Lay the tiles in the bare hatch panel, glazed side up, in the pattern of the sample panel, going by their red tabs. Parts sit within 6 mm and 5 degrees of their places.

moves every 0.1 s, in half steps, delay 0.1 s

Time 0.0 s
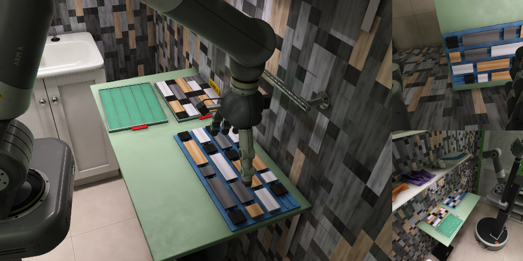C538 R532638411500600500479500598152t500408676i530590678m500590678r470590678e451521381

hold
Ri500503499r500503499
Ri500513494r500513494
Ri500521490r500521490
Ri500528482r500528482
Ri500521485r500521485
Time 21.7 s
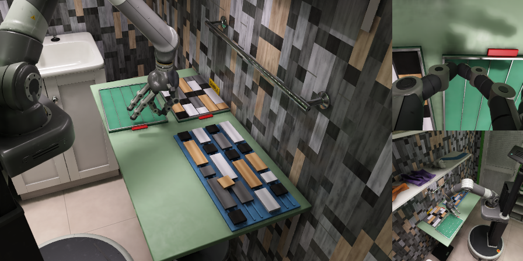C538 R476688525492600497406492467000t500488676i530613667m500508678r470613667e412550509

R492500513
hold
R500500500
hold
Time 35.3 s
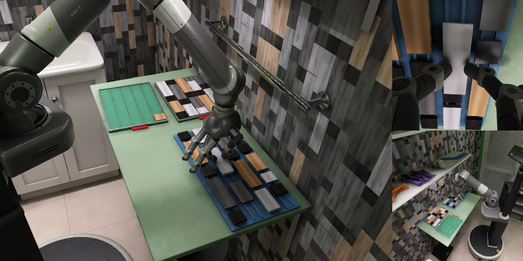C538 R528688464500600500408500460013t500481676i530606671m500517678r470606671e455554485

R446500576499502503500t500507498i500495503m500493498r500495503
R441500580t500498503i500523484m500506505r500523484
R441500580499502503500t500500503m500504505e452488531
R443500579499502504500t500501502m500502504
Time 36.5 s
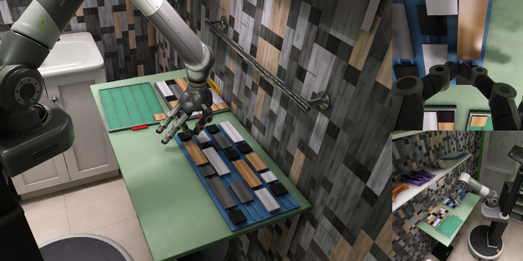C538 R507687493497600499408497462000t500489676i530615665m500509678r470615665e437550498

R504498494t500501499i500501499m500497499r500501499
R511496483t500495500i500505496m500504500r500505496
R521494468503498501500t500488500i500508493m500512500r500508493
R531494449506498500500t500486500i500509492m500514500r500509492
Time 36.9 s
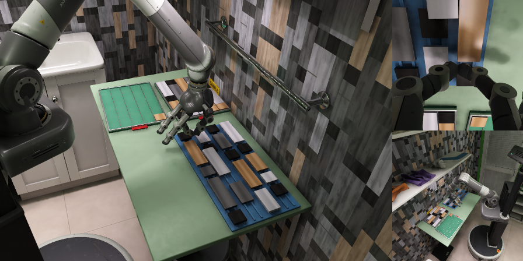C538 R509687491497600499408497461000t500488676i530616665m500509678r470616665e438550497

R542496433506498500500
R549498420506496500500t500494500
R551500421507496502500
R545500429507498502500
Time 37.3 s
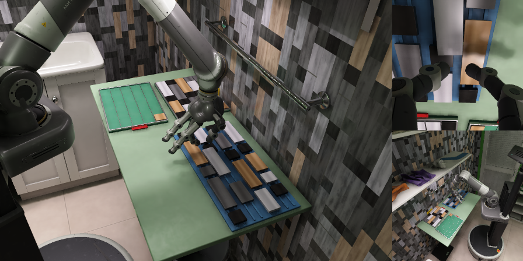C538 R517686477497600503409498459023t500476676i530624657m500522678r470624657e448550489

R535500443504498501500
R522500461504498499500
R514500478
hold
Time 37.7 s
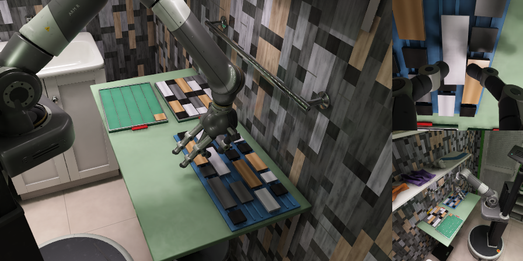C538 R525686464496600507410499457025t500475676i530624657m500523678r470624657e457552480

hold
hold
hold
R499512498500498500500
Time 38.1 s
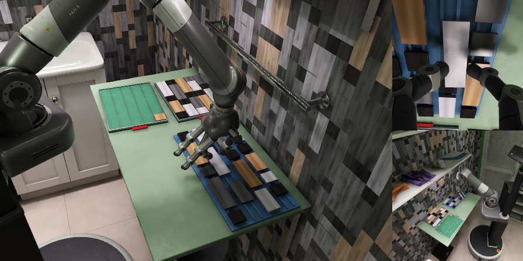C538 R526686464496600507410500457025t500475676i530624657m500523678r470624657e457552480

R498524501499494498500
R498524501
R500516500t500504500m500496500
R500510500m500495500
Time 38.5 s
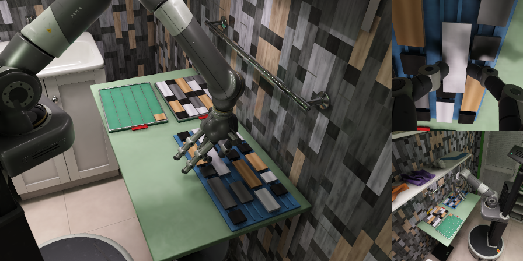C538 R526690463497600507411500455025t500475676i530624657m500523678r470624657e459554480

Rt500504500
Rt500504500m500495500
Rt500504500m500495500
Rt500501500m500499500
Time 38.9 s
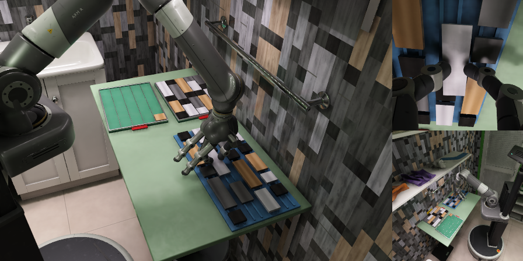C538 R526691463497600507411500455017t500478676i530624657m500519678r470624657e459554480

Rt500505498i500498503m500492497r500498503
Rt500509496i500495505m500486494r500495505
R500502500t500512495i500493506m500482492r500493506
Ri500492506r500492506
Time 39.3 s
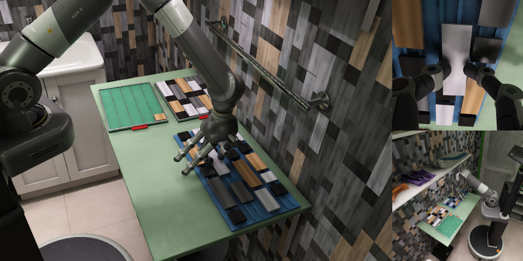C538 R526691463497600507411501455017t500478676i530623658m500519679r470623658e459554480

Ri500492506r500492506
Ri500492506r500492506
R500498500i500492505r500492505
R500494500i500492505r500492505
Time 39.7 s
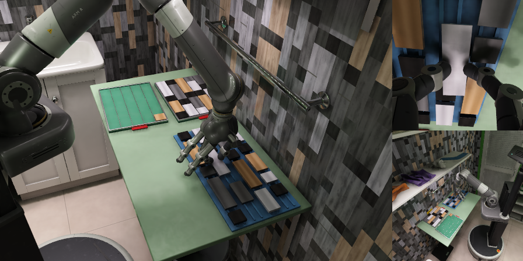C538 R526691463497600507411500455017t500478676i530614666m500519678r470614666e459554480

R500486500i500492505r500492505
R494482506i500492505r500492505
R487480517i500492505r500492505
R478482535498502501500i500493504r500493504
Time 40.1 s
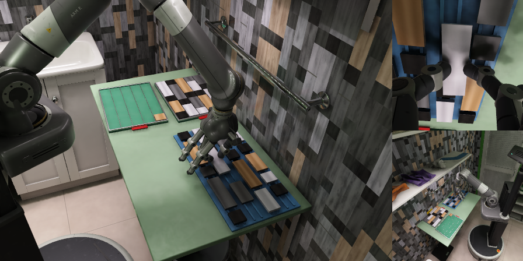C538 R525689464497600507411500455017t500478676i530604672m500519678r470604672e458553480

R465486552
R453492567497502503500
R446496576497504503500
R443500581496504501500e447488537
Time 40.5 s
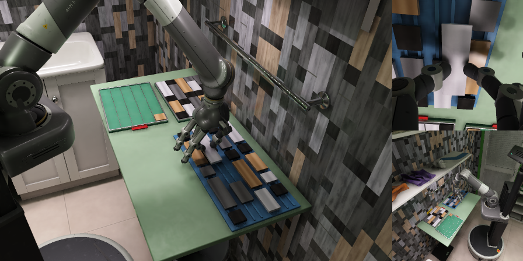C538 R518686475496600506410499456017t500478676i530598675m500519678r470598675e450550486

R442500583496502501500
R442498583497502503500
R442498583497504503500
R442500583
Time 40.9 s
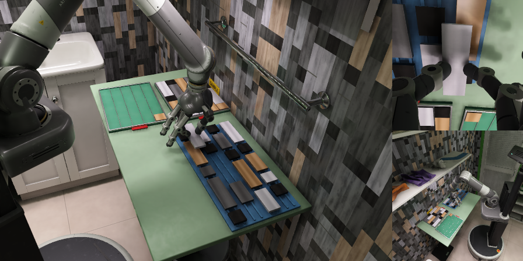C538 R505686493495600503409497459017t500478676i530598676m500519678r470598675e438548495

R442500583498502501500
R442500583496504501500
R442500583
R442500583499502503500
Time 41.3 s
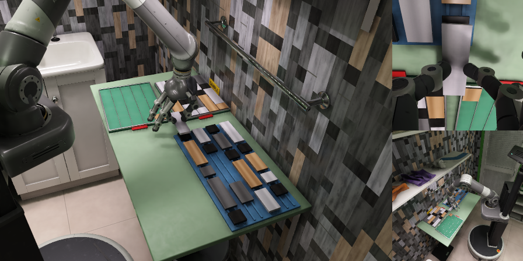C538 R492686512494600501408495461017t500478676i530598676m500519678r470598675e425548503

R442500583497504503500
R442502583
R442504583498502501500
R446506576498504501500
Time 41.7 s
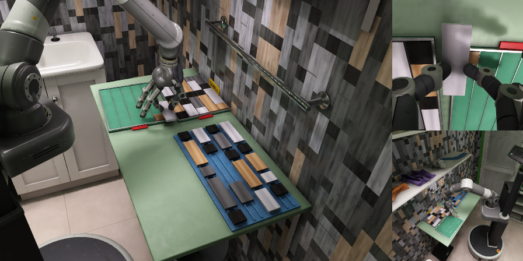C538 R479686531493600499407493464017t500478676i530598676m500519678r470598676e413551510

R453510567499502503500e450534534
R465510552499502503500e449542537
R476510536e464534525
R488506519e483516512
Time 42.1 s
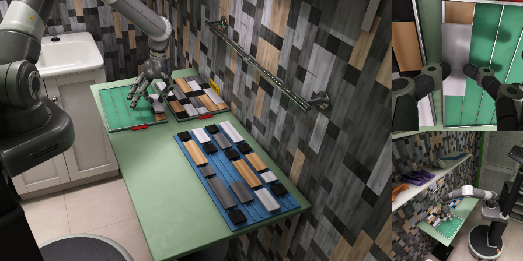C538 R469688545492600497406491466017t500478676i530598676m500519678r470598676e402559517

R496502506e497504503
hold
hold
hold
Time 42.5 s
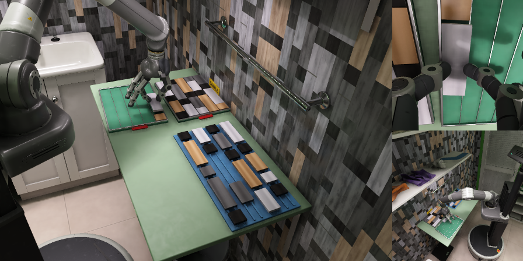C538 R467689548492600497406491466017t500478676i530598676m500519678r470598676e400561519

R500510500498500501500
R498520501497500499500
R500520500
R501512497
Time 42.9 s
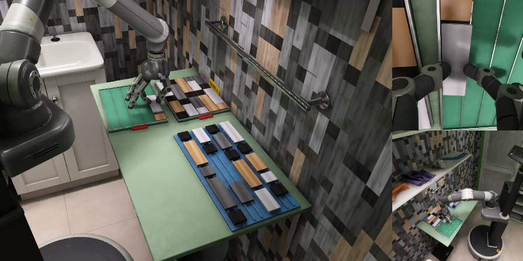C538 R467692548492600496406491466017t500478676i530598676m500519678r470598676e400563520

R505506496
hold
R499502498501500491500
R497504497506500485500t500511496e460498501
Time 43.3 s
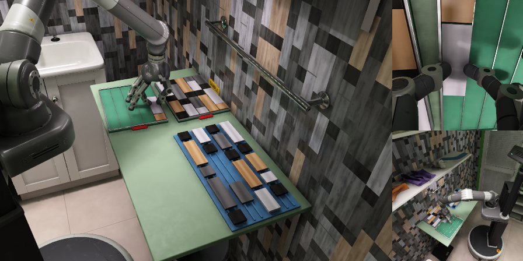C538 R467693548493600496406492466017t500479676i530598676m500519679r470598676e400564520

R497504497504500488500t500508497i500506496m500487494r500506496
Rt500501499i500519488m500497498r500519488
R500502500t500497500i500521487m500503499r500521487
Rt500496500i500519487m500504500r500519487
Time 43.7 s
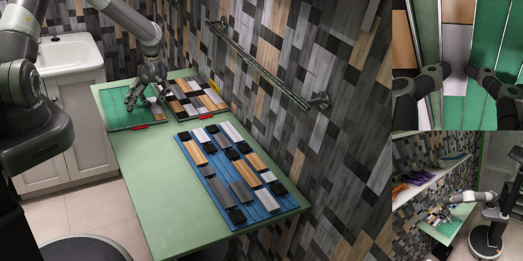C538 R467694547500600499406500466017t500479676i530608670m500520678r470608670e394563520

Rt500495500i500512490m500504500r500512490
Rt500495501
R500500500t500502500m500496500
R500492500
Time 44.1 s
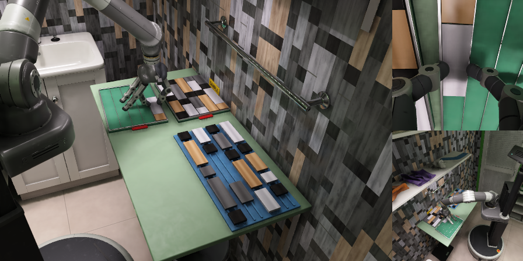C538 R467694547500600499406500466024t500475675i530619662m500523678r470619662e394563520

R501484497t500504500
R509478489t500504500m500495500
R519474476t500504500m500496500
R531476460t500504500m500496500
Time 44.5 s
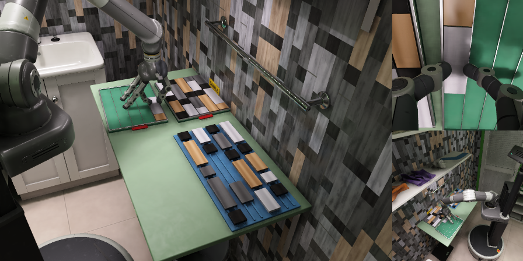C538 R468690546500600499406500466015t500479675i530619662m500517678r470619662e394561519

R542484445500498500500t500504500m500495500
R551492434t500504500
R557498425t500504500m500495500
R559500420500498500500t500504500m500495500
